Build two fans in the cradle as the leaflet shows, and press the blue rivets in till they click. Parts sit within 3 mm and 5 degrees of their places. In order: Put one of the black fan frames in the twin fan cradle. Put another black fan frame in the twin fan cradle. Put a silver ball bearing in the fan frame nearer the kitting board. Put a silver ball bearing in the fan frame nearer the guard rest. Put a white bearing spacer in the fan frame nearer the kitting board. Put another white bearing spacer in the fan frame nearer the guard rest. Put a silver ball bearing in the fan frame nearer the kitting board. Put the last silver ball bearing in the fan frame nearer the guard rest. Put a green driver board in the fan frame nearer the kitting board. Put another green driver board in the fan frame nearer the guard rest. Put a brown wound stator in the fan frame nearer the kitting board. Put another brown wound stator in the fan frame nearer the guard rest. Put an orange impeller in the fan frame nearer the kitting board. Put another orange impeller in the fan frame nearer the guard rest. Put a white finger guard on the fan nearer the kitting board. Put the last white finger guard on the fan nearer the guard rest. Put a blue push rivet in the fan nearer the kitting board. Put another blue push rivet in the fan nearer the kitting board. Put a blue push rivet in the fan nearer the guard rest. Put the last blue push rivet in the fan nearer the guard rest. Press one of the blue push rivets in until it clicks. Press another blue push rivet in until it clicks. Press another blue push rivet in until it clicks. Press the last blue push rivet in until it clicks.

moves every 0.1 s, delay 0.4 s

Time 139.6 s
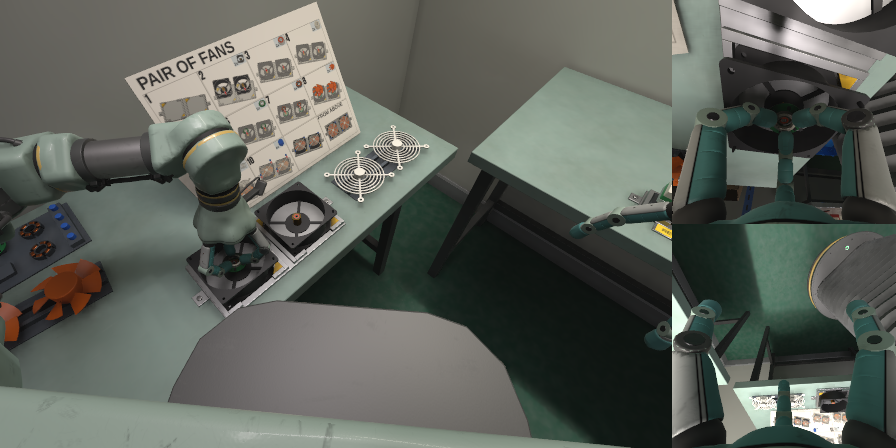C555 R595587291500600500401500484142t500418647i571541647m429541647e646542244 L454627316492599485600509500020t500518632i516492632m485492632e392568308

L499500499
hold
Lt500496497m504503497
hold
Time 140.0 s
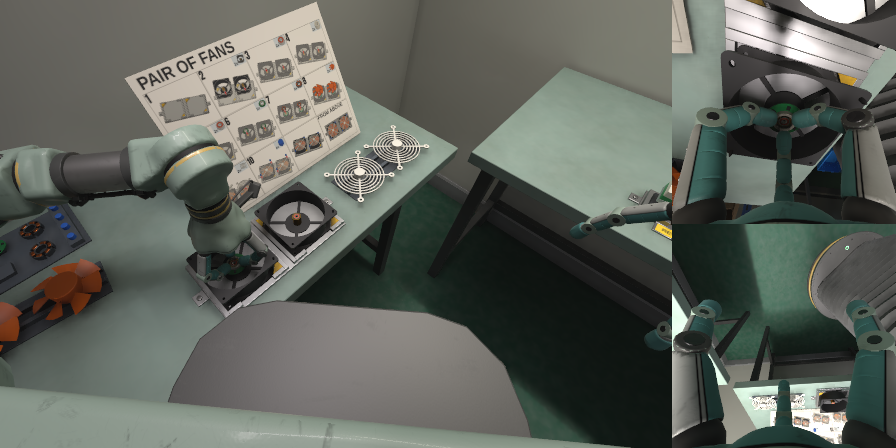C555 R595587291500600500401500484142t500418647i571541647m429541647e646542244 L455628316498600496600502501020t500518632i516493632m485491632e387570304

hold
L499500499
L499501499
L500503499
L500503499
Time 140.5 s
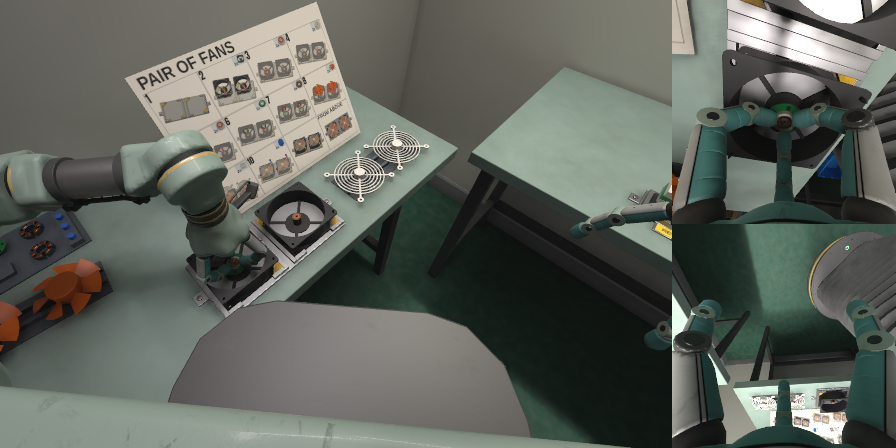C555 R595587291500600500401500484142t500418647i571541647m429541647e646542244 L454628316499600498600501501020t500518631i516493632m485492632e387570303

hold
hold
hold
hold
